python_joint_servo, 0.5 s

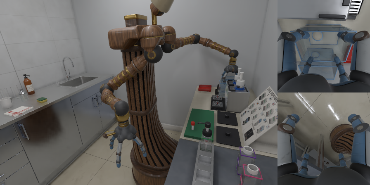R joints -6 -58 71 129 53 -97 -132, 3 -616 57, 0 0 -100, 0 100 0, 195, tips 0 -110 179, 109 0 179, 0 109 179, -109 0 179. L joints 64 96 -113 92 -85 67 -111, 670 498 153, 0 0 -100, -73 -68 0, 126, tips 0 73 179, 73 -2 179, 2 -73 179, -72 2 179. Torso joints 367. Base. Camera 383 -1243 695, -37 86 -36, 93 36 -9
right.servo_j([-0.103, -1.008, 1.232, 2.254, 0.934, -1.691, -2.296])
right.gripper.move(0.195)
right.move_thumb(0.000, -0.110, 0.179)
right.move_index(0.109, 0.000, 0.179)
right.move_middle(0.000, 0.109, 0.179)
right.move_ring(-0.109, 0.000, 0.179)
left.servo_j([1.125, 1.669, -1.967, 1.614, -1.485, 1.171, -1.941])
left.gripper.move(0.126)
left.move_thumb(0.000, 0.073, 0.179)
left.move_index(0.073, -0.002, 0.179)
left.move_middle(0.002, -0.073, 0.179)
left.move_ring(-0.072, 0.002, 0.179)
torso.move(0.367)
base.move(0.000, 0.000, 0.000)

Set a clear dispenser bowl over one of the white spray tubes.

right.servo_j([-0.104, -1.008, 1.233, 2.255, 0.933, -1.692, -2.294])
left.servo_j([1.124, 1.667, -1.968, 1.614, -1.483, 1.171, -1.942])
left.gripper.move(0.180)
left.move_thumb(0.000, 0.101, 0.176)
left.move_index(0.100, 0.004, 0.176)
left.move_middle(-0.004, -0.101, 0.176)
left.move_ring(-0.102, -0.004, 0.176)
